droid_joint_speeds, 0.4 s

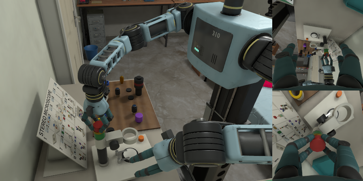R joints 77 0 -81 52 -106 89 90, 555 11 252, 0 0 -100, -77 64 0, 15, tips 19 -15 129, 19 16 130, -19 19 130, -19 -18 130. L joints 116 79 -121 107 -57 67 25, 444 275 347, 6 -54 -84, 99 12 0, 112, tips 19 66 131, 19 -66 131, -19 -66 131, -19 66 131. Torso joints 857. Base. Camera 623 567 811, -29 -75 -59, -93 36 1

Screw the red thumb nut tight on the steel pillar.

[-0.02, 0.00, 0.03, 0.01, -0.03, 0.01, 0.69, 1.00, 0.000, 0.000, 0.000, 0.000, 0.000, 0.000, 0.000, -0.001, -0.003, 0.000, 0.000, 0.000, 0.00, 0.00, 0.00, 0.00, 0.00, 0.00, 0.00, 0.00, 0.000, 0.000, 0.000, 0.000, 0.000, 0.000, 0.000, 0.000, 0.000, 0.000, 0.000, 0.000, 0.000, 0.000, 0.000, 0.000]
